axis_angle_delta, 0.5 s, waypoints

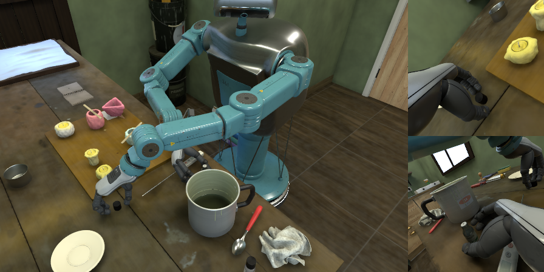R 557 244 20, -31 85 -42, 94 34 0, 41, tips 15 19 124, 24 75 125, 6 74 125. L 811 182 17, 0 0 -100, -97 25 0, 37, tips 15 -21 124, 24 -73 125, 6 -73 125. Camera 962 714 656, -51 -59 -62, -76 65 1

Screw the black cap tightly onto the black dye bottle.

right position: 0.0 0.0 0.0; gripper: 3.0; thumb: 0.0 0.5 0.0; index: 0.0 -0.5 0.0; middle: 0.0 -0.5 0.0
left position: 0.0 -0.1 0.0; gripper: 2.7; thumb: 0.0 -0.5 0.0; index: 0.0 0.4 0.0; middle: 0.0 0.5 0.0
